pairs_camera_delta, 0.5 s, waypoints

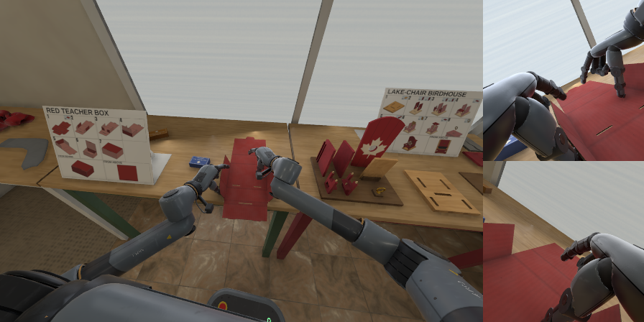R 61 8 726, -28 37 89, -21 -92 32, 61, tips 17 -6 124, 28 99 125, 6 44 75, -13 40 67. L -78 71 643, 38 25 89, -18 96 -20, 62, tips 16 7 124, 28 -99 125, 6 -44 75, -13 -40 67. Base. Head 11 46. Camera 564, 0 -70 -72

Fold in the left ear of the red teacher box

R: position x=-2 y=+4 z=+5 rotation rx=+0.6 ry=-0.2 rz=+0.6 grip=-1 thumb thumb_x=+3 thumb_y=+1 thumb_z=+0 index index_x=-1 index_y=+0 index_z=+0 middle middle_x=+0 middle_y=+0 middle_z=+0 ring ring_x=+0 ring_y=+0 ring_z=+0 | L: position x=+60 y=-14 z=+14 rotation rx=+0.0 ry=+0.0 rz=+0.1 grip=-1 thumb thumb_x=+0 thumb_y=+0 thumb_z=+0 index index_x=-1 index_y=+0 index_z=+0 middle middle_x=+0 middle_y=+0 middle_z=+0 ring ring_x=+0 ring_y=+0 ring_z=+0 | base forward=+0 left=+0 turn_left=-0.1
